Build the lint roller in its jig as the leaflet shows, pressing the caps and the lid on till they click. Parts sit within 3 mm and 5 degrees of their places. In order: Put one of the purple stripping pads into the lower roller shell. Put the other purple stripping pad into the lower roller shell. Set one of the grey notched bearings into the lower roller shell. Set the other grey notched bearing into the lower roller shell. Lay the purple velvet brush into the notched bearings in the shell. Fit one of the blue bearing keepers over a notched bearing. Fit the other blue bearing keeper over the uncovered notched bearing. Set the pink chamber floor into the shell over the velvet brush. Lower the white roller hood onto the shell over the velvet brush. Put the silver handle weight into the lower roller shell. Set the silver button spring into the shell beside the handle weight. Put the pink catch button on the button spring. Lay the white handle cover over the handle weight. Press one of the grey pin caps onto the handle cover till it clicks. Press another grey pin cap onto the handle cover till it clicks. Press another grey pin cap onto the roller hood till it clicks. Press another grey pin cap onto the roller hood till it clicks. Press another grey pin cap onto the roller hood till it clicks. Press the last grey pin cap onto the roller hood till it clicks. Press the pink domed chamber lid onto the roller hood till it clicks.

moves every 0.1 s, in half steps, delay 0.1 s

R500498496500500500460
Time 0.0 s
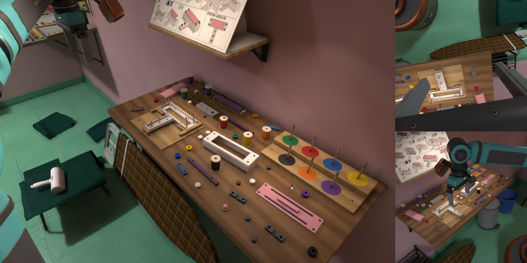C539 R410574441500600500432500573110

R502496496500496500460
R506494494500488500460
R523500483500476500460
R548514468500466500460
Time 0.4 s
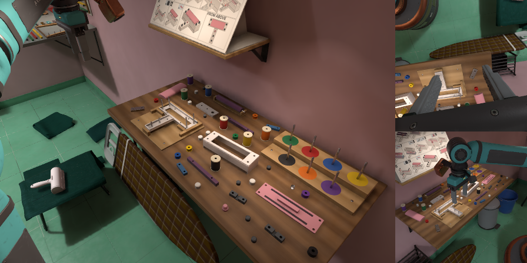C539 R410574441500600500430500571059

R572534452500458500473
R595552441500454500500
R607564433500452500500
R614570430500450500500
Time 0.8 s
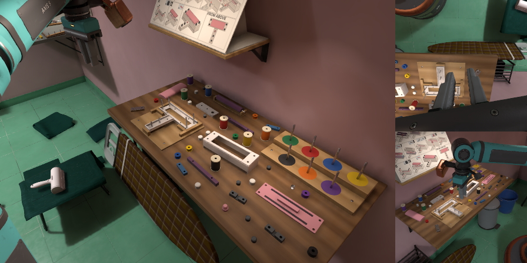C539 R421579434500600500417500555021

R616570428500450500500
R616570428500448500500
R616570428500448500500
R616572428500448500500
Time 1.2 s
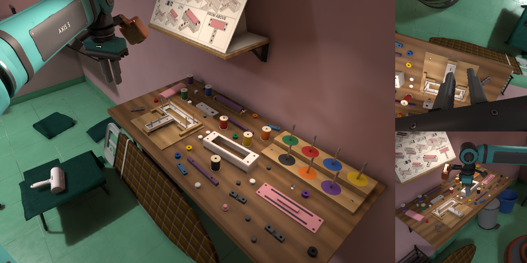C539 R438590424499600499405500531021

R616572428500448500500
R616572428500450500500
R616572428500448498500
R616570430500448498500
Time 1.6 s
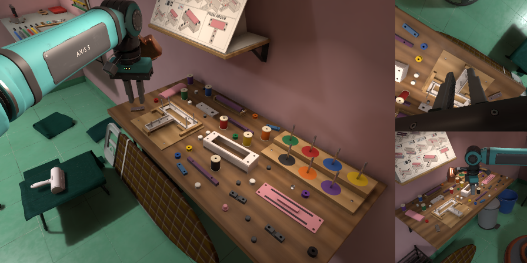C539 R455602414499600499400499505021

R616568430500448498500
R616568432500448498500
R614570432500448500500
R614574430500450500500
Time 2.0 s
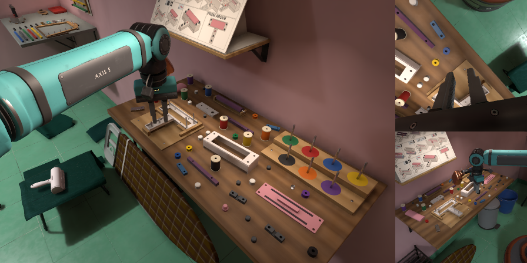C539 R473612404500600499402499478021

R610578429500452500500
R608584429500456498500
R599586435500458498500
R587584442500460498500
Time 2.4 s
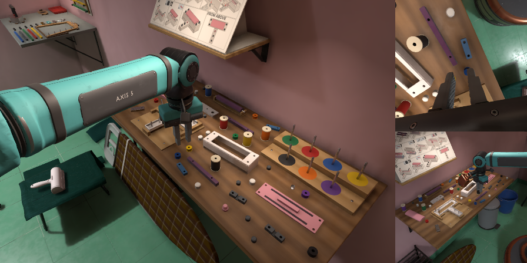C539 R489625394500600499411499454021

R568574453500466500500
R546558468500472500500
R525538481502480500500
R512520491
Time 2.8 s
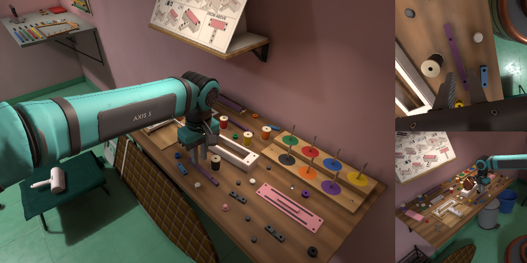C539 R500636387499600499420499439021

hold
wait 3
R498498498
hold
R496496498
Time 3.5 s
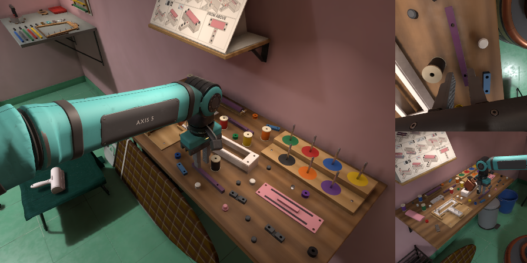C539 R501638386500600500423500436021

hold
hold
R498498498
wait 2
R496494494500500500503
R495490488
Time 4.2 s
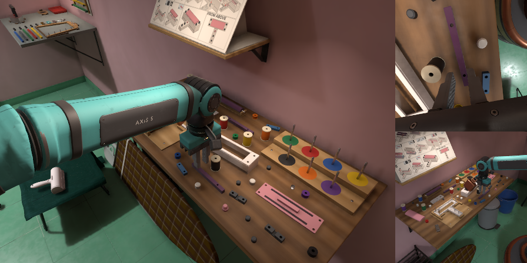C539 R501638386500600500423500436021

R497490476
R504492466
R516496461
R526498463
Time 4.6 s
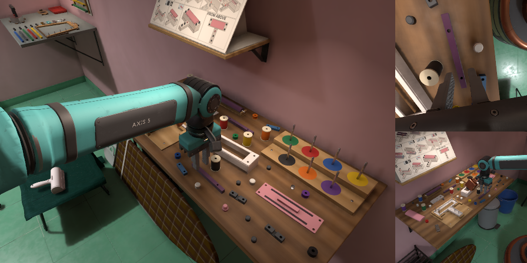C539 R501637383500600500423500436024

R527502473
R525506485
hold
hold
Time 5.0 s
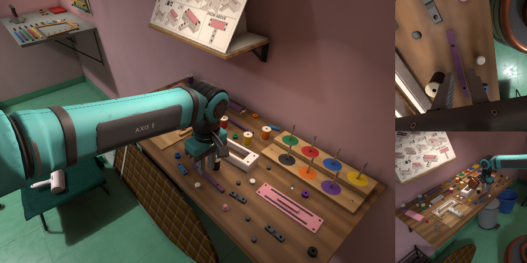C539 R505637379499600500423500436024

R502500498
hold
hold
R500516500
R498530500
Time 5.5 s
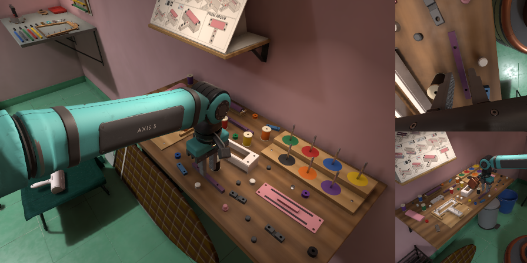C539 R505638379500600500423500436024

R498538500
R498536500
R498526498
hold
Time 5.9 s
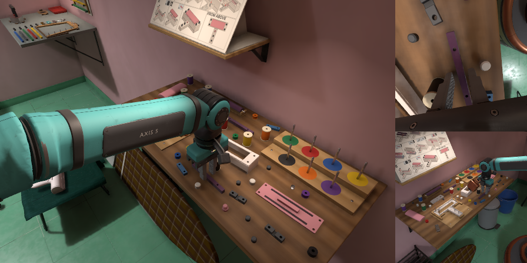C539 R505643379500600500423500436024

R500506498
hold
R500500500500500498484
hold
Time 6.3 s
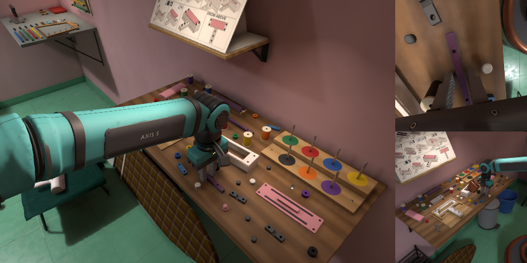C539 R505645379500600500423500436023

R498498500
hold
R498496498
R496486500500500500497
R492472506500500500497
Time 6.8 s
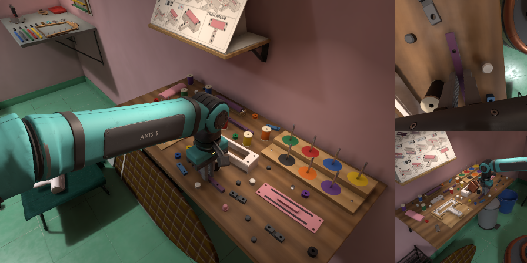C539 R505645379500600500423500437011

R479452523500500500497
R464438544500502500497
R446432571500502500497
R433438595500502502497
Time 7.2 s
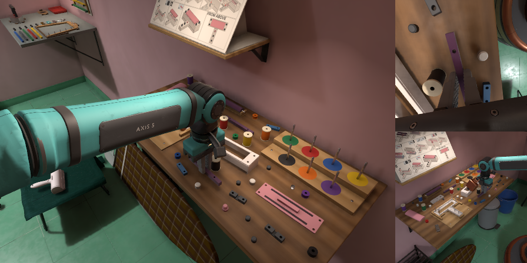C539 R502638383500600500423500437011

R430458615500500502497
R432480629500500502497
R435494637500502500497
R435498639502502500497
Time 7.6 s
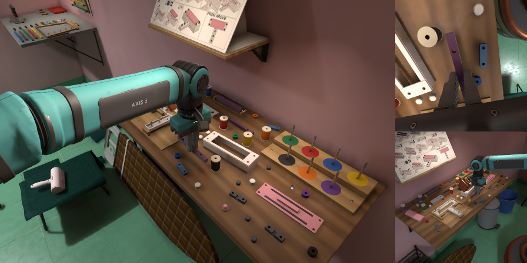C539 R493632400500600500422500437011

R431494639502502500497
R427490637502500500497
R425488636502500500497
R427490635502500502497
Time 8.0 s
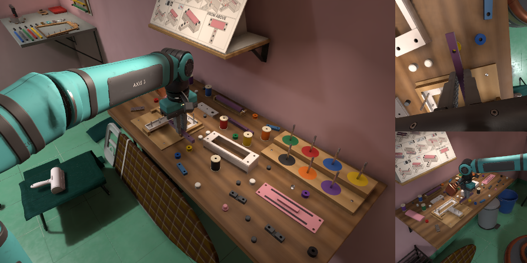C539 R482631421500600500422500438011

R443500635502500502497
R459510632502500502497
R480520615500498500497
R493524592500496500497
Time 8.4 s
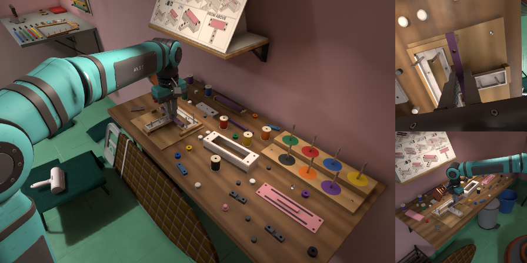C539 R474631441500600500422500438011

R499526562500496500497
R502524538502494500497
R501516520502496500497
R502510508502496500497
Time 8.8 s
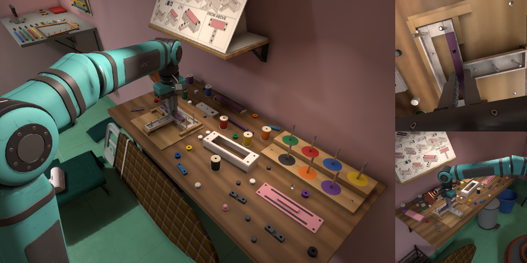C539 R474636451500600499423500436011

R500502500500498500497
R500498498500500500497
R500498498500500500497
R500496498500500500497
R500498498500500500497
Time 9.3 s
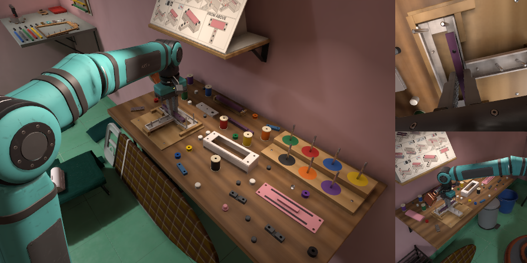C539 R474637452500600500424500435011

R500500496500500500497
R500504496500500500497
R500508496500500500497
R500510496500500500497
R500510498500500500497
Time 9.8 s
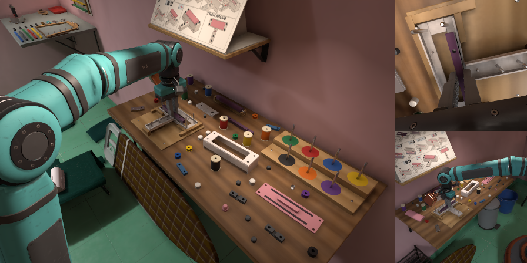C539 R474638452500600499424500435011

R500508498502500500497
R500508498502500500497
R500506498502500500497
R500504498500500500497
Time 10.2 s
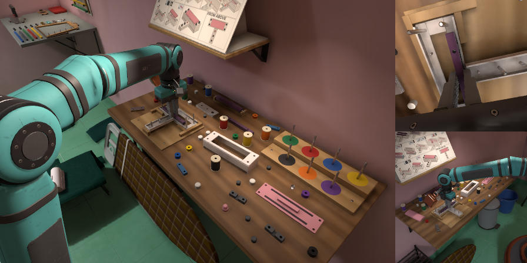C539 R474640452500600500424500435011

R500502498500500500497
R500500496500500500497
R500498496500500500497
R500496496500500500497
R500496498500500500497
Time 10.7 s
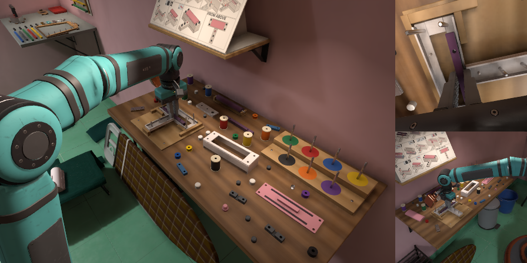C539 R474640452500600500424500435011

hold
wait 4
R500496496500500500510
R500494496500500500506
R502486496502500500500
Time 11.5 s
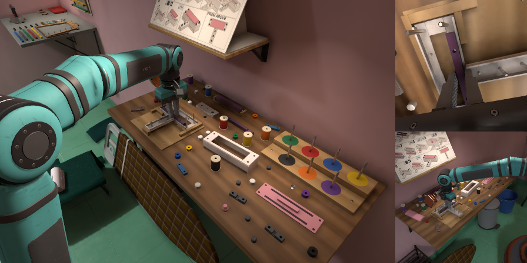C539 R474640452500600500424500435020

R502474494504500502500
R511460487510502506500
R519450475515502513511
R540442454521504517500
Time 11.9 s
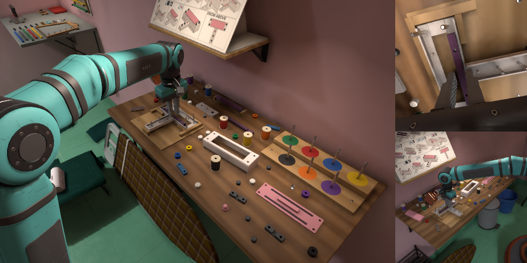C539 R475637451498600502424500436017

R557442435525502521500
R574452420529504523500
R584468412533504526500
R596490419535504526500
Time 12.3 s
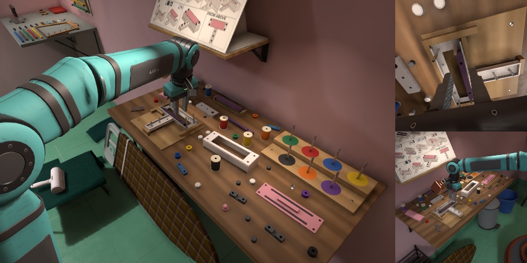C539 R483629442488598515423500437028

R608506429535504528500
R621514448535502526500
R630520464533502526500
R635520479531500524500
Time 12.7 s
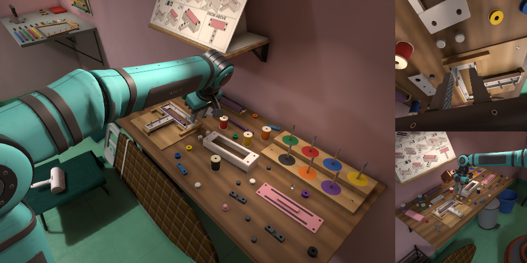C539 R499630432474591532422500438028

R637520489531498524500
R640518501529498523500
R640514513529498521500
R629512524525498519500
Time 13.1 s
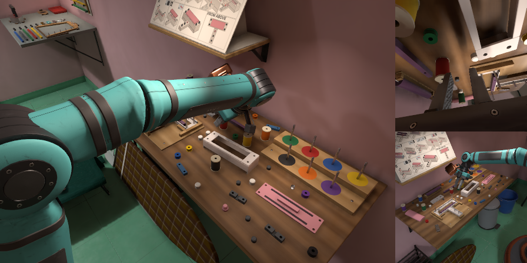C539 R520633431463581546422500437028

R614508534523498517500
R584508538519496515500
R554510535515496513500
R527508525
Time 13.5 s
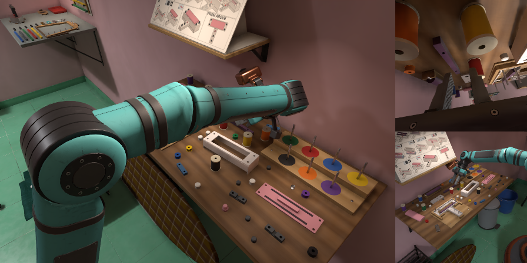C539 R537635436455571554423500436028

hold
hold
hold
hold
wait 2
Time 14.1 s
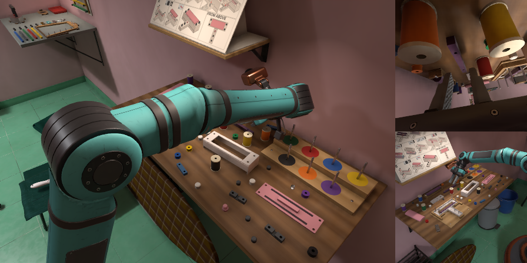C539 R539636438453568556424500435028

R498498500
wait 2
R487514513
R477530525
R470538533
R470536531
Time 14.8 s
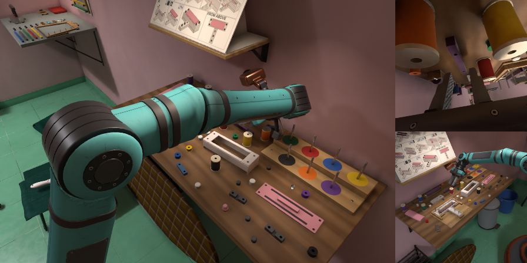C539 R537638440453568556424500435028

R479524521
R485514513
hold
hold
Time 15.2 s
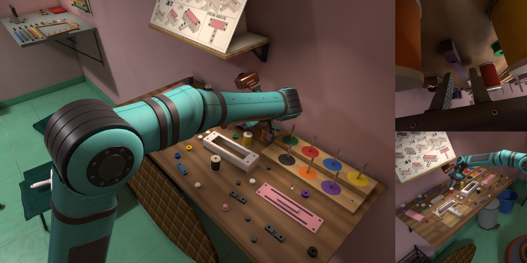C539 R534642444453568556424500435028

hold
R498498498500498500480
hold
hold
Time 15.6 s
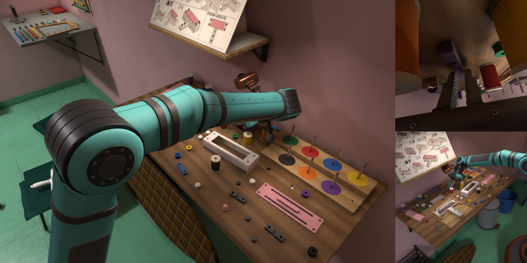C539 R534643444452568556424500435011

hold
R498496500
R498488502500500500497
R494478506500500500497
R481468517500500500497
R464462532500500500497
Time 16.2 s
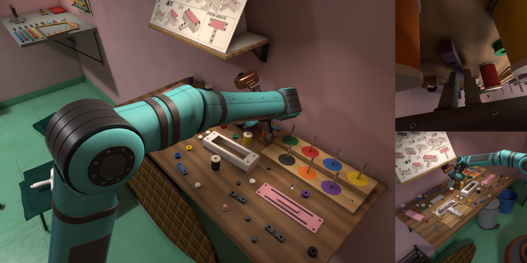C539 R534642444452568555424500435011

R441464555502498500497
R420470574502498500497
R404482581502498500497
R392490579502498500497
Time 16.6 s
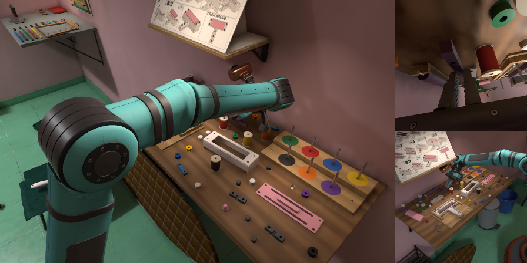C539 R527637451452568555425500434011

R381490562502498500497
R374486544502498500497
R367480525502500500497
R361478511500500500497
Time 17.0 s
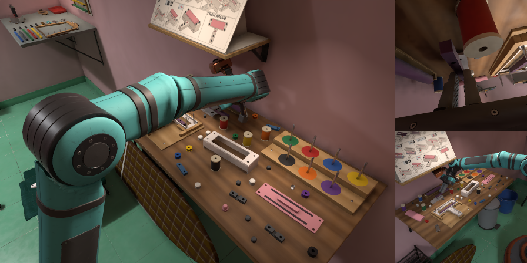C539 R511636462451568555425500434011

R366480497500502500497
R375484486500502500497
R399490481500502500497
R423498480500502500497
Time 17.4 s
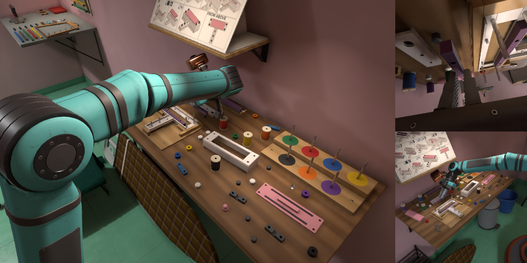C539 R490633463452568555425500434011

R449506483500502500497
R469512488500502500500
R484510491500502500497
R492506496
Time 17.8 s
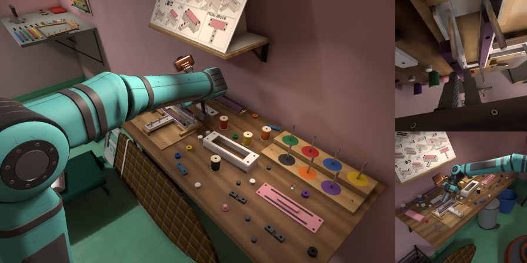C539 R481634461453568556424500435011

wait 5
R500496496500500500497
R500496496500500500497
R500496496500500500497
R500496496500500500497
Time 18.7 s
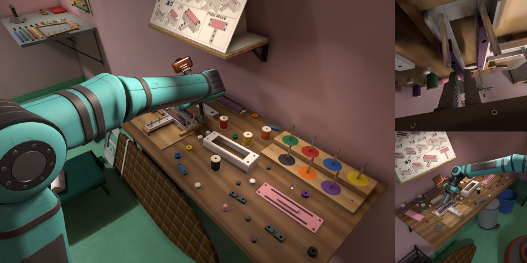C539 R480635460453568556424500435011

R500496498500500500497
R500496498500500500497
R500498498500500500497
R500498498500500500497
R500498498500500500497
R500496498500500500497
R500496498500500500497
R500496498500500500497
R500498498500500500497
R498498498500500500497
R498498498500500500497
R498502498500500500497
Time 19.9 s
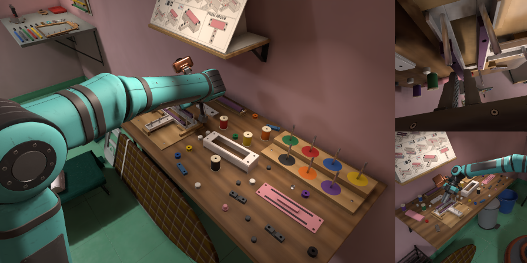C539 R480635460453568556424500435011

R498506498500500500497
R498510498500500500497
R498512498500500500497
R500510498502500500497
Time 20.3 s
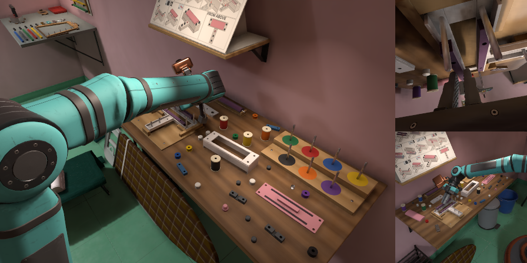C539 R480636460453568555424500435011

R500510498502500500497
R500508498500500500497
R500508496500500500497
R500506498500500500497
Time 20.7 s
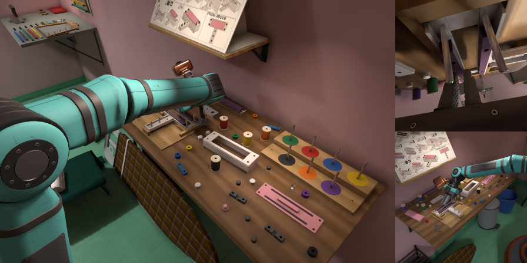C539 R480638460453568556424500435011

R500502498500500500497
R500500498500500500497
R498498498500500500497
R498498498500500500497
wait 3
R500498498500500500510
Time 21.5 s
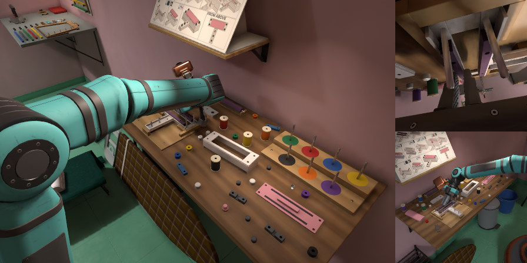C539 R480638460453568556424500435011

R500498498500500500506
hold
hold
R500492496
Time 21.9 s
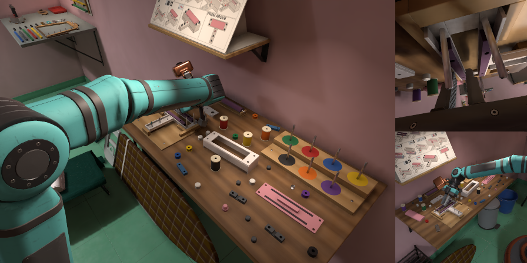C539 R480638460453568556424500435017

R500480494498500498500
R503466482494500494500
R508454462489500489500
R517448433485502485513
R527444399481502483500
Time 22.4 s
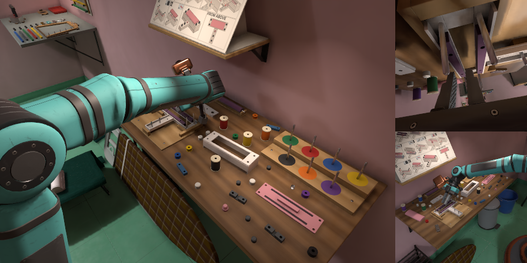C539 R480635459454570554424500435017

R538448374481502483500
R547456360479500483500
R557468355479500483500
R565482355477498481500
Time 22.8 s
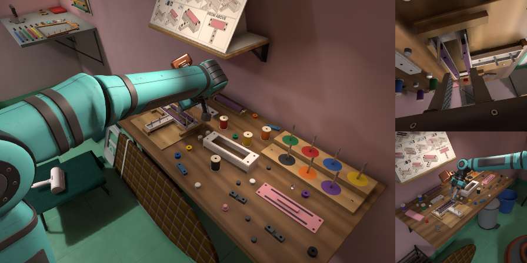C539 R485628443461579547423500436030

R573496355477498481500
R579508358475498481500
R581514360475500481500
R583516360475500481500
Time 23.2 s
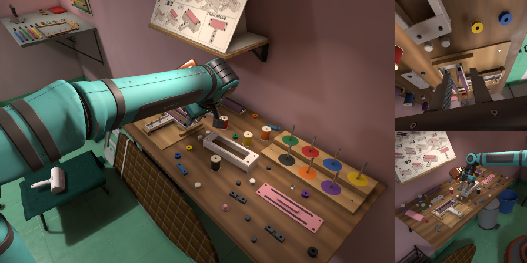C539 R495626422468587538424500435030

R581514360477500479500
R581512360477498479500
R579512358475498479500
R579510358475498481500
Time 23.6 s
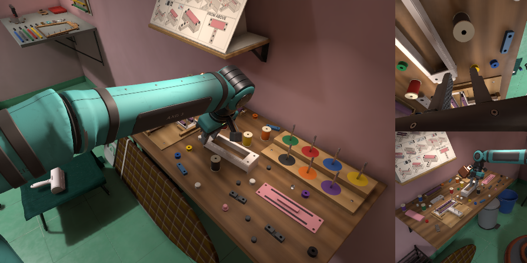C539 R507629401477594527424500435030

R577510358475498481500
R577512358475498481500
R579514360475498479500
R579516360475500479500
